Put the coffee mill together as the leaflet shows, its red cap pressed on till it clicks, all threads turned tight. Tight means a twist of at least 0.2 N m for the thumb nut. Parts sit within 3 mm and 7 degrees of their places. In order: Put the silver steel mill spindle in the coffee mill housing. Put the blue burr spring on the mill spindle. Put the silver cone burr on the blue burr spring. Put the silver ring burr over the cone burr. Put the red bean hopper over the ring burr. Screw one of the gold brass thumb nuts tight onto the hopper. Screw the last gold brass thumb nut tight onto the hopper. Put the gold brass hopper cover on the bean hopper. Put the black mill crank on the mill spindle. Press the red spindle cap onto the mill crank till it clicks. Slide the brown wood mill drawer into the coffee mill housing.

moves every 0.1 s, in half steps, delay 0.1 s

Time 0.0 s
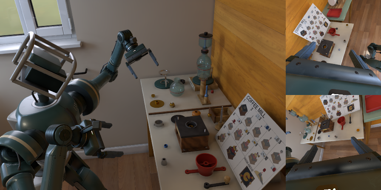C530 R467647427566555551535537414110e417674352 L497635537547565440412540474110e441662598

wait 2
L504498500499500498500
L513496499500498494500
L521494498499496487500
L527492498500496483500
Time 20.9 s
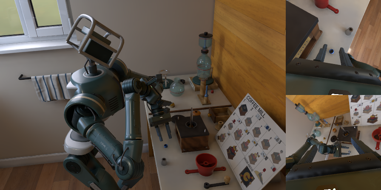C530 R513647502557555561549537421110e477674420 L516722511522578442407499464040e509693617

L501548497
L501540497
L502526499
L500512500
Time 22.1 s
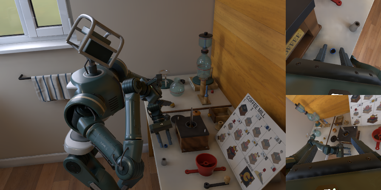C530 R513647502557555561549537421110e477674420 L516732511522578442407499463040e506698617

hold
hold
hold
hold
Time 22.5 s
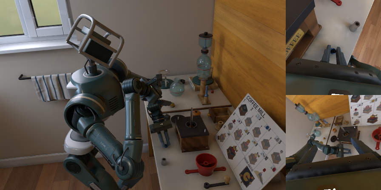C530 R513647502557555561549537421110e477674420 L516732511522578442407499463018e506698617

hold
L500478500
L503456501e516476498
L507440501500498500500e523468497
L515430505500494500500
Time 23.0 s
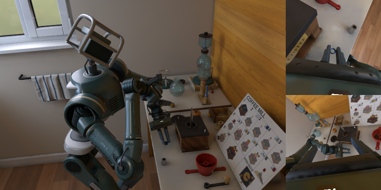C530 R513647502557555561549537421110e477674420 L516726511522578442407499463018e508696617

L525420509500490500500
L535410512500488500500
L540408514500488500500
L543408515500486500500
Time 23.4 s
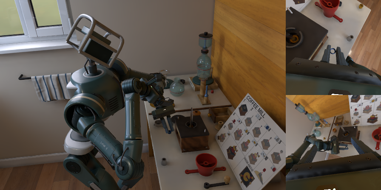C530 R513647502557555561549537421110e477674420 L522708513527578444410499457018e513688616

L545410514500484500500
L545410514500484500500
L547410516500484500500
L551414518500484500500
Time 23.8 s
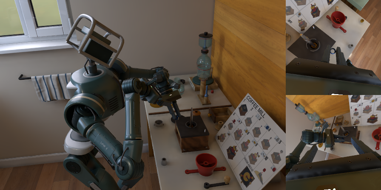C530 R513647502557555561549537421110e477674420 L532689517533578447415499447018e518677614

L560436521500486500500
L567462523500490500500
L567490523
L558506520
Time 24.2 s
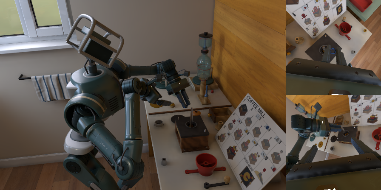C530 R513647502557555561549537421110e477674420 L547677521537579450420499440018e520669615

L536510514
L515504505
hold
hold
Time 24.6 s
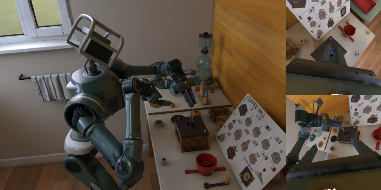C530 R513647502557555561549537421110e477674420 L551678523537579450420499439018e519670616

hold
hold
L500500500
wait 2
L500516500
L502532499501498497500
L502542499
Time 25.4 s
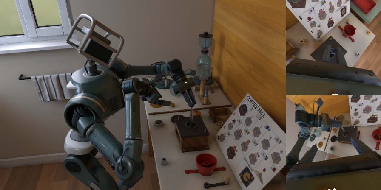C530 R513647502557555561549537421110e477674420 L551681523537578451421500439018e518672617

L500550500500500500500
L498562501
L501572502
L500576500
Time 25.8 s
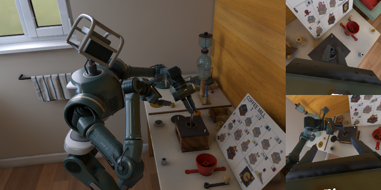C530 R513647502557555561549537421110e477674420 L551690523538578451421500439018e517676618

L500572500
L500560500e489520509
L500546500
L500528500
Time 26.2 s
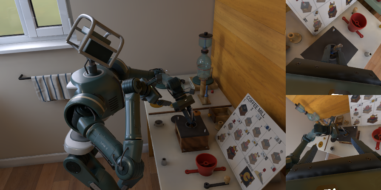C530 R513647502557555561549537421110e477674420 L552706523538578451421500439018e513683621

L500512500
hold
hold
hold
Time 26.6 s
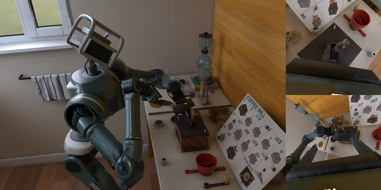C530 R513647502557555561549537421110e477674420 L552709523538578451421500439018e513684621

hold
hold
L500500500500500500510
L500500500500500500507
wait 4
R515518494497496499460 L490484513
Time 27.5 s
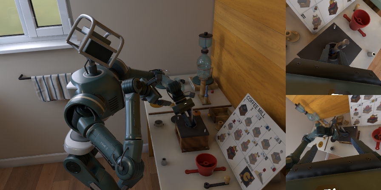C530 R513647502557555561549537421110e477674420 L552709523538578451421500439025e513684621

R532538487493492499460 L480468525500500500515
R544558480488486498460 L476460536500498500500
R550572475485484495460 L471464546500496500500
R545586471483482496460 L467474563500492500500
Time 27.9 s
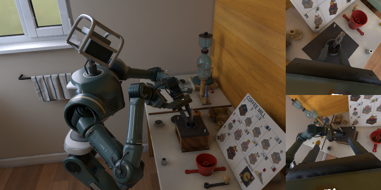C530 R519655500553557562554533423090e473680419 L548703528538578451421500439035e511682625

R531592470481480497464 L463488580500488500500
R516598470479480496500 L469500590500486500500
R503600471479482496500 L483508597498482501500
R490600470479482496500 L506514597498480501500
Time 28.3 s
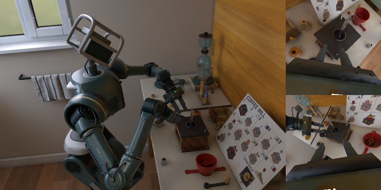C530 R526674493546564561566521428054e464688416 L541700544542578454426500433040e502678640

R477598470479482496500 L527518593500478500500
R465596471480484497500 L548520582500480500500
R455592473480486499500 L561520570500482500500
R452590476482486499500 L569522554500484500500
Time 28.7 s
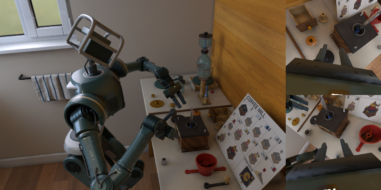C530 R521698486540573555576507435045e447692411 L547704565549578461439499421040e487673654

R454586482484488498500 L570522541499486498500
R471576492488492498500 L561520529499490498500
R489560504 L546514523500492500500e509500494
R499536507498498501500 L524508512
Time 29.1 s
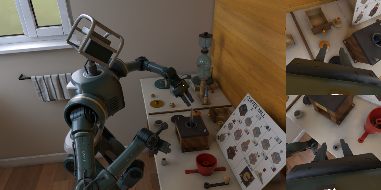C530 R513714483537578551581500441045e437692409 L560708573553577465446499416040e488674653

R501516504
L500500500
hold
hold
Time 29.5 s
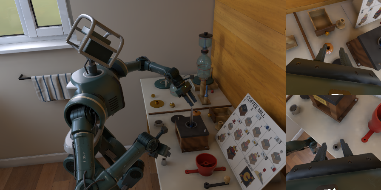C530 R513719484537578550581500442045e437694410 L563709574553577466447499415040e488674653

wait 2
R501520497
R503538497
R501546497
R499540498
